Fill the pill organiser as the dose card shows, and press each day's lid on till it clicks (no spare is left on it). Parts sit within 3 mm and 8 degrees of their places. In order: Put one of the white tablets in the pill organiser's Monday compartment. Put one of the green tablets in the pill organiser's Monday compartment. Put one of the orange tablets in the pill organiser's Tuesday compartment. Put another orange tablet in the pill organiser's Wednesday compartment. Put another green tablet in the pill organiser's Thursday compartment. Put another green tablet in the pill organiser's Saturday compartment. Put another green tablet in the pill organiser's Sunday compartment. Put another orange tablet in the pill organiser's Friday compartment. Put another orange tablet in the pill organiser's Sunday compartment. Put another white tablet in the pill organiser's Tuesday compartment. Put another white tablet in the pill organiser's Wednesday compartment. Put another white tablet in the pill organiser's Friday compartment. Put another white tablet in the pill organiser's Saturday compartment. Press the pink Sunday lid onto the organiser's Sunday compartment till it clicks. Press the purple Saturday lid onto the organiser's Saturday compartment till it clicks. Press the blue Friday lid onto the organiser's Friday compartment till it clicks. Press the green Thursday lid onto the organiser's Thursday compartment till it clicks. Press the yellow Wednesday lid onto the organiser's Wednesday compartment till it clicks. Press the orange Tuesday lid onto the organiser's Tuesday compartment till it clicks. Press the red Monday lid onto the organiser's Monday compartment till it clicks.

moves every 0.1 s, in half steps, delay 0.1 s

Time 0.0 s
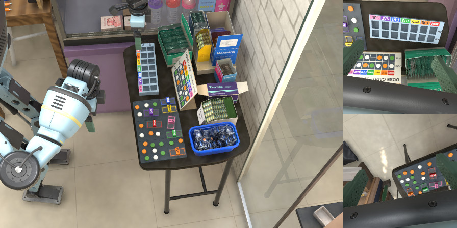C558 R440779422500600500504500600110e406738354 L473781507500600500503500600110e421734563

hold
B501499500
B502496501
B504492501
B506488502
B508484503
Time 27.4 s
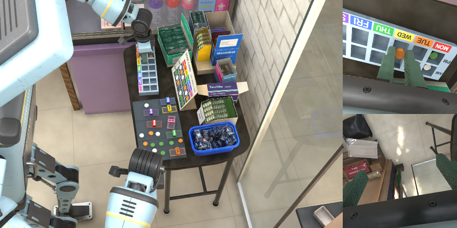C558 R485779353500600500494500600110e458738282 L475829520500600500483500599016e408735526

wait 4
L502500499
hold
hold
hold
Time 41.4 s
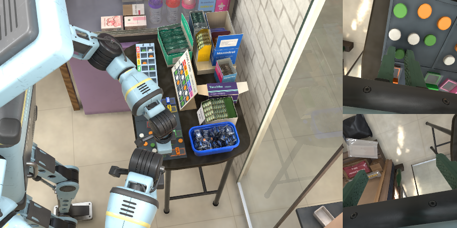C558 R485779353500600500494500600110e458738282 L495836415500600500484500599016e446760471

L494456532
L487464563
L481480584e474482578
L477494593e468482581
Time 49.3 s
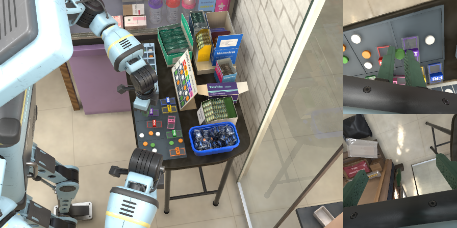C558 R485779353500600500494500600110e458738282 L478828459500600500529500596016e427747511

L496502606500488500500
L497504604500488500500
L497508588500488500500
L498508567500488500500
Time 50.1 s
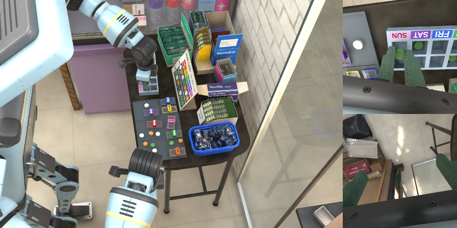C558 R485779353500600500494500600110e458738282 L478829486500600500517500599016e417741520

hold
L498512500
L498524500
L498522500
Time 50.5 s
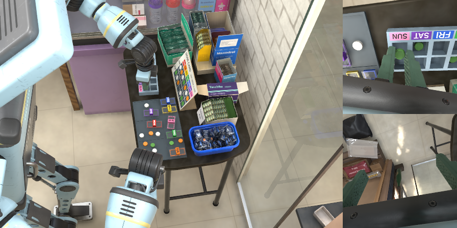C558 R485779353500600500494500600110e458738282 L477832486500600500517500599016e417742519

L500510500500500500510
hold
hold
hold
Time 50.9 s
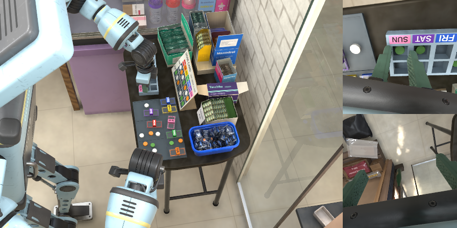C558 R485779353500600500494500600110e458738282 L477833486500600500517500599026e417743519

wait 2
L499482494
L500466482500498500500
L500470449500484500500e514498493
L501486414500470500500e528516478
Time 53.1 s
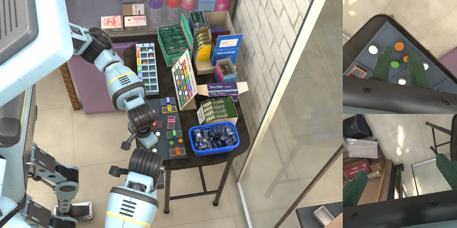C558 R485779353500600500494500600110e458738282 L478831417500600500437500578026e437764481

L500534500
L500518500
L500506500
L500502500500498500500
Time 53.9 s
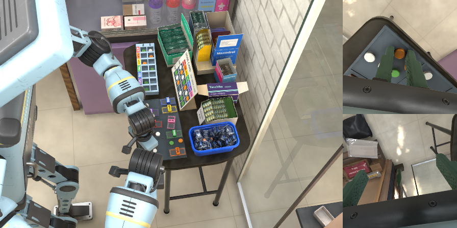C558 R485779353500600500494500600110e458738282 L478837417500600500437500577016e435766479

hold
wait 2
L500480502
L501460506
L503456536500504500500
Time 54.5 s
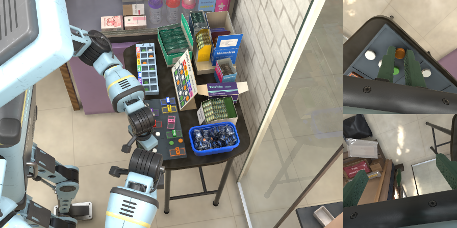C558 R485779353500600500494500600110e458738282 L478834417500600500437500577016e435766480

L506466569500508500500e493470562
L506480594500508500500e484466574
L506494602500508500500e474468572
L507500607500508500500
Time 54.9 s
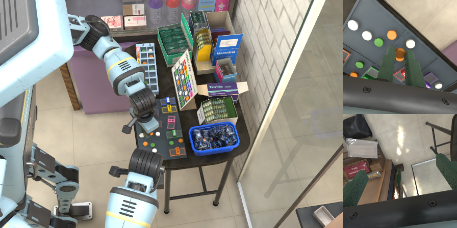C558 R485779353500600500494500600110e458738282 L479828436500600500441500581016e432759496

L507500607500508500500
L507500605500508500500
L507500605502508500500
L507500605502508500500
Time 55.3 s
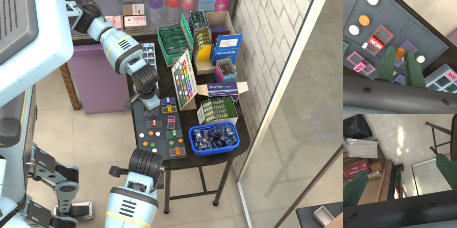C558 R485779353500600500494500600110e458738282 L480828457500600500446501584016e426754506

L507500605500510500500
L507500605500510500500e476464539
L507500607500508500500
L507502607500508500500
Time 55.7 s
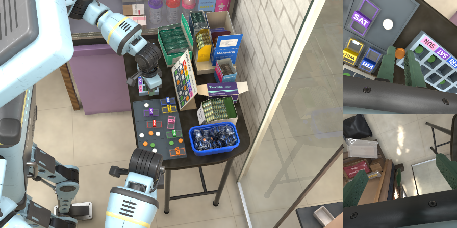C558 R485779353500600500494500600110e458738282 L482828480500600500452500588016e420746515

L506504602500508500500
L506508586500508500500
L504510567502508500500
L503506536
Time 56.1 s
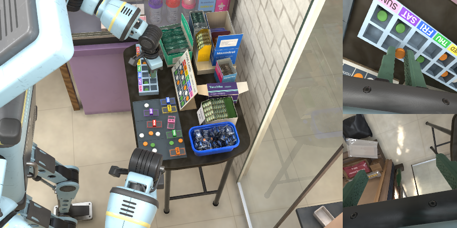C558 R485779353500600500494500600110e458738282 L483829501500600500457500590016e416742520

L501500511500502500500
hold
hold
hold
L500514500
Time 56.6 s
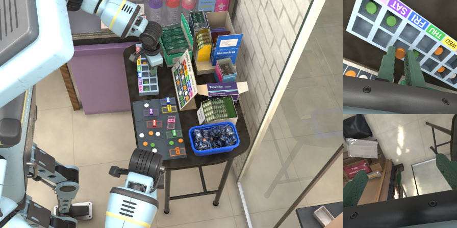C558 R485779353500600500494500600110e458738282 L483829504500600500459500591016e415742520

L500526500
L500520498
L500508498500500500510
hold
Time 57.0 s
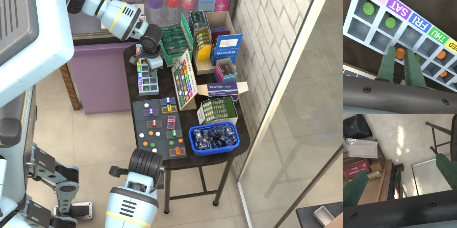C558 R485779353500600500494500600110e458738282 L484833504500600500459500591016e416743519

hold
hold
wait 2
L499482496
L498466483
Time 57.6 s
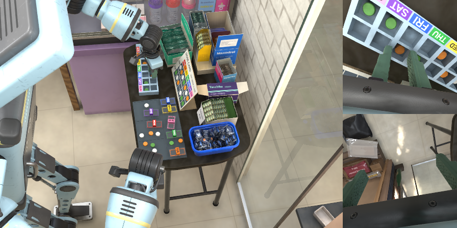C558 R485779353500600500494500600110e458738282 L483833503500600500459500591026e416743519

L498472450500504500500
L496488415500508500500e515504491
L495496396500510500500
L494498391500510500500
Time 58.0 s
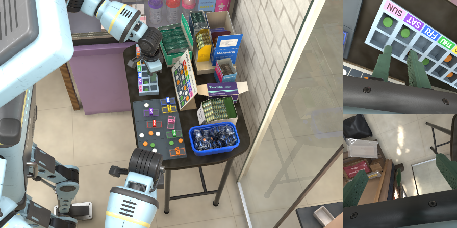C558 R485779353500600500494500600110e458738282 L483828490500600500463500593026e418743518

L491500393500508500500
L493500393500508500500
L494500391500510500500
L493500393500510500500e538526456
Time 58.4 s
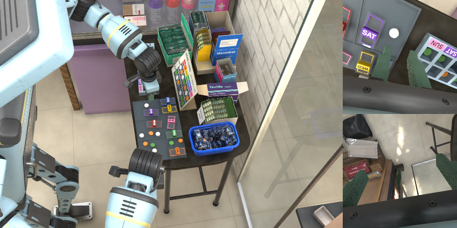C558 R485779353500600500494500600110e458738282 L481828466500600500469500595026e424750510

L493500393500510500500e539524452
L494500391500510500500
L493504393500510502500
L494508398500510502500
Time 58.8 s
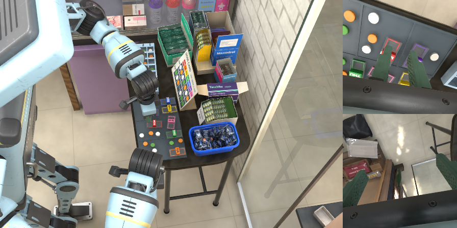C558 R485779353500600500494500600110e458738282 L480828445500600500476500597026e431755502

L494512414500510500500
L494512433498508500500
L498508465498504500500
hold
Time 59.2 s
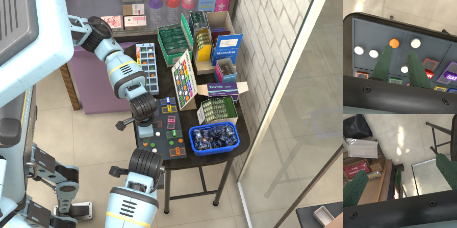C558 R485779353500600500494500600110e458738282 L478830425500600500483500599026e437761488

L500500500
hold
L500504500
L500520500
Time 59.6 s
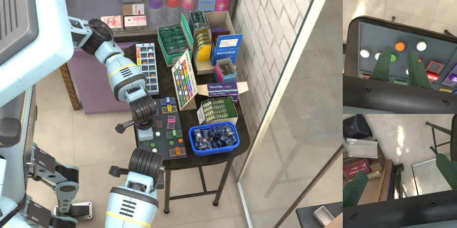C558 R485779353500600500494500600110e458738282 L479830425500600500483500599026e436761488

L498536500500502500500e500506492
L498532501
L502518500
hold
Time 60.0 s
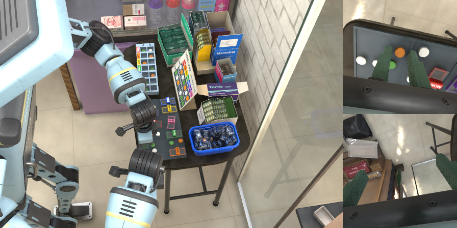C558 R485779353500600500494500600110e458738282 L478836425500600500484500599026e436762486

hold
L500500500500500500487
hold
hold
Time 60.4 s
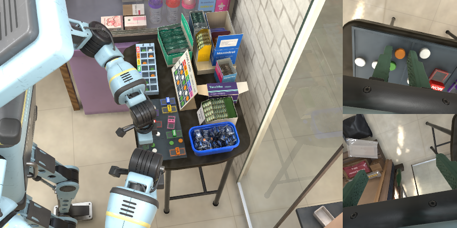C558 R485779353500600500494500600110e458738282 L478837424500600500484500599018e436762486

hold
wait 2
L500480502
L501460506
L505456536
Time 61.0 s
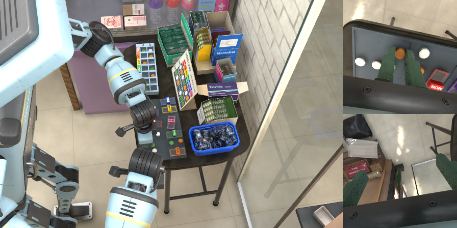C558 R485779353500600500494500600110e458738282 L478835425500600500484500599016e436762487

L508466568
L510480593
L510494601
L509500603e471466559
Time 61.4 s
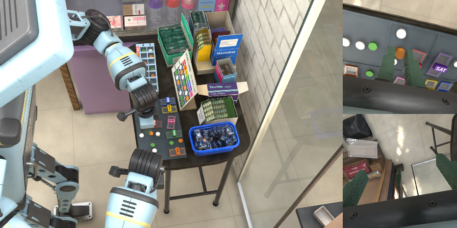C558 R485779353500600500494500600110e458738282 L480828438500600500484500599016e433756497

L511500604
L513500604
L511502604
L509502603
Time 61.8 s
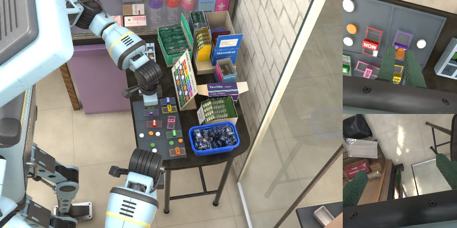C558 R485779353500600500494500600110e458738282 L483828464500600499484500599016e425748511

L510504601
L508506584
L506508565
L503506536
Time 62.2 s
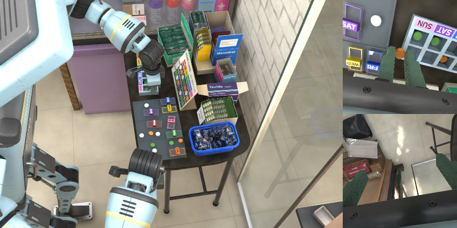C558 R485779353500600500494500600110e458738282 L485829484500600499484501599016e421744516

L501502511
hold
hold
hold
L500514500
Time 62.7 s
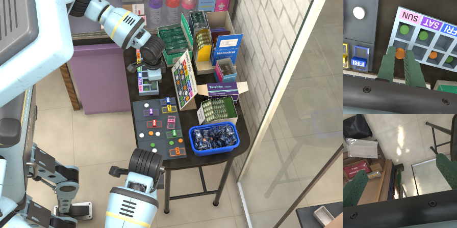C558 R485779353500600500494500600110e458738282 L485829487500600500484500599016e420744516

L500526500e508506494
L499522498
L502508500500500500510
L500502500
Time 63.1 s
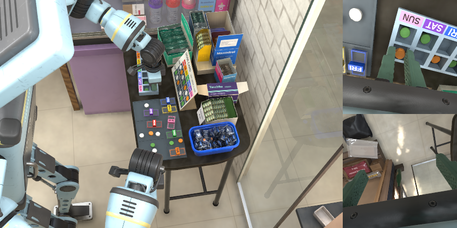C558 R485779353500600500494500600110e458738282 L485833487500600500484500599016e421745515

hold
hold
hold
hold
L500490500
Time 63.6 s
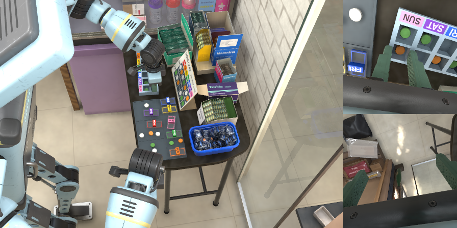C558 R485779353500600500494500600110e458738282 L485833487500600500484500599026e421745515

L499478498500496500500
L496472484500470498500
L489476468500444500500
L484486457500434500500
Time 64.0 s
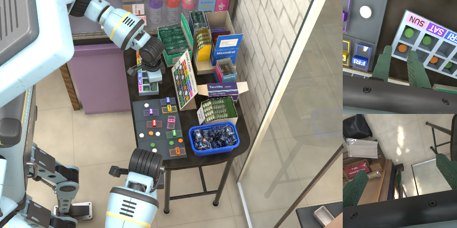C558 R485779353500600500494500600110e458738282 L484829484500600500469500595026e420744516

L484496449500432500500
L482506446500432500500
L482510448500432500500e502522484
L484510457500432500500
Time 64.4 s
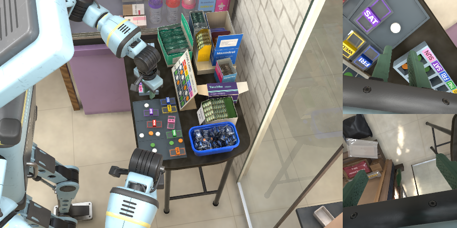C558 R485779353500600500494500600110e458738282 L480829472500600500422500562026e420749513

L489510468500436500500
L494506482498460500500
hold
L500500500500498500500
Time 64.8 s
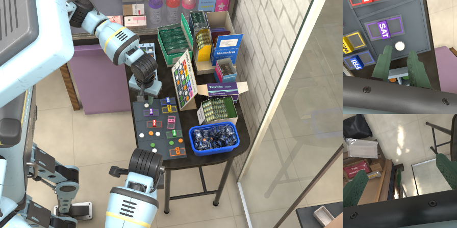C558 R485779353500600500494500600110e458738282 L478830467500600500407500536026e419752512

hold
hold
L500520498
L499540498
L499534498
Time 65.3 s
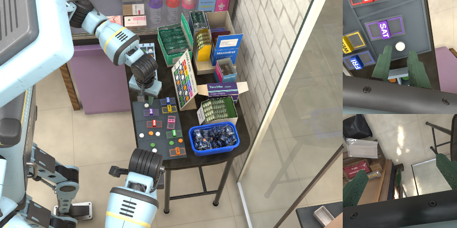C558 R485779353500600500494500600110e458738282 L478833467500600500406500535026e419754510

L500516500
L500506500
hold
hold
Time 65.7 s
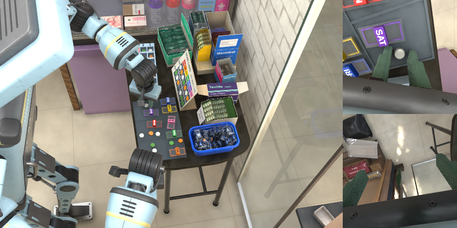C558 R485779353500600500494500600110e458738282 L478837467500600500406500535026e419755509

L500500498500500500488
hold
L500500500
hold
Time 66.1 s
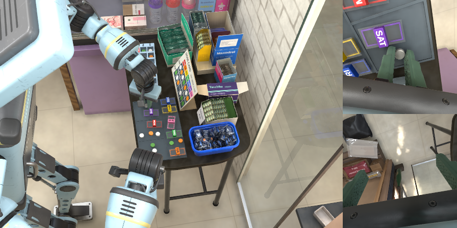C558 R485779353500600500494500600110e458738282 L478837467500600500407500535016e419755509

L500500500500500500497
L500500500
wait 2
L500480500
L501462506500502500500
L497458536500510500500
L495464569500518500500
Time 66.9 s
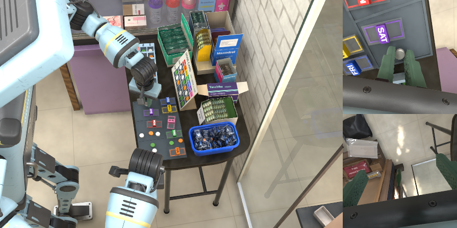C558 R485779353500600500494500600110e458738282 L478831468500600500407500537016e418752513

L494478589500522500500e475452543
L492492599500524500500
L491500603500522500500
L491502605500522502500
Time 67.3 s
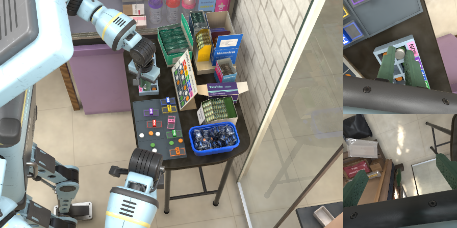C558 R485779353500600500494500600110e458738282 L477827485500600500414500550016e413744519

L492500601500522500500
L491500603500524500500
L491502603500524500500
L494506599500522500500
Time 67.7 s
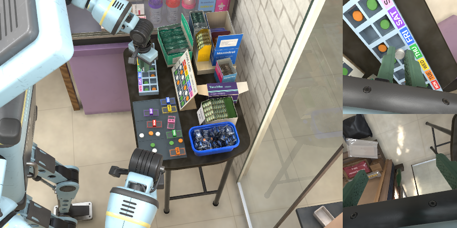C558 R485779353500600500494500600110e458738282 L475828511500600500425500566016e407737525

L495508585500522500500
L494508565502522500500
L498506534502514500500
L500502510
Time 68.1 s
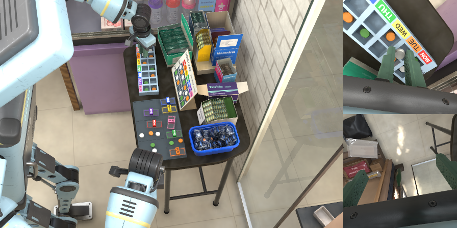C558 R485779353500600500494500600110e458738282 L473829528500600500436500577016e406737526

L500500500
hold
hold
L500514500
L500524500
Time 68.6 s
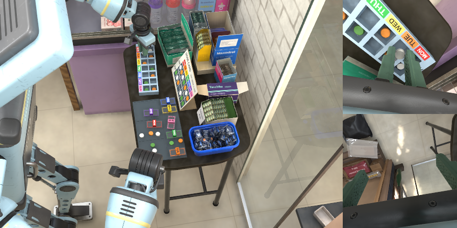C558 R485779353500600500494500600110e458738282 L474830528500600500437500578016e407737525

L500520500
L500510498500500500510
hold
hold
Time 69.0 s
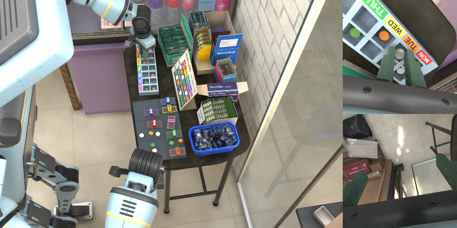C558 R485779353500600500494500600110e458738282 L474833528500600500437500578023e407739524

hold
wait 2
L499482498
L499466487
L503470455500506498500e496478509
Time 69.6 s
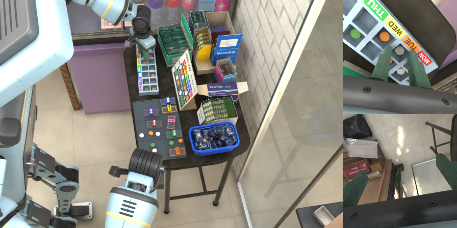C558 R485779353500600500494500600110e458738282 L473831528500600500437500578026e406737526

L501486422500514500500
L503494406500516500500
L500500399500514500500
L502500400500514500500
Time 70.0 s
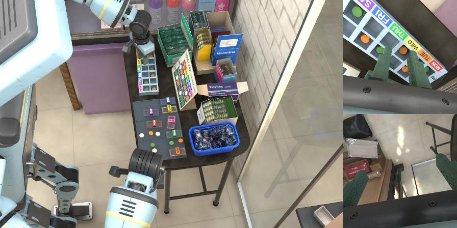C558 R485779353500600500494500600110e457738282 L474828513500600500443500582026e407736526

L502500400500516502500
L502500400500516502500
L502500402500514500500
L502500400498514500500e531526477
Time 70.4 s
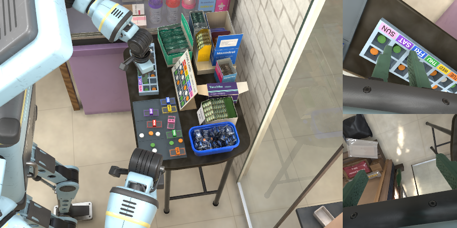C558 R485779353500600500494500600110e458738282 L474827488500600500455500589026e412743521

L502500400498514500500e534526471
L500500399500516500500e535530465
L502498402500516500500e537532460
L500502401500514500500e538534456
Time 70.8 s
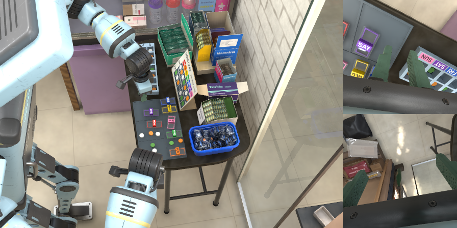C558 R485779353500600500494500600110e458738282 L474827469500600500464500593026e418747515

L502500400500514500500e539532450
L502504400500516500500e541532444
L503508404500516500500e539530444
L500512418500514500500
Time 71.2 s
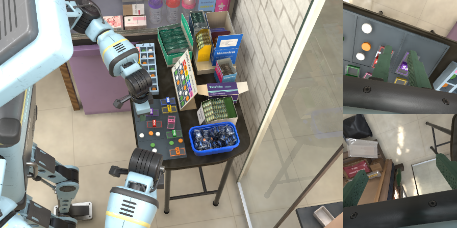C558 R485779353500600500494500600110e458738282 L475828447500600500475500597026e427755504

L501512438500512500500
L500508467500508500500
L500502490
hold
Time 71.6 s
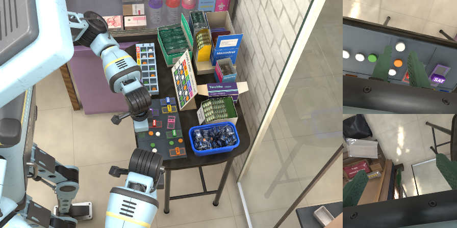C558 R485779353500600500494500600110e458738282 L475830433500600501484499599026e432759495

hold
L500522502
L501540504
L500534502
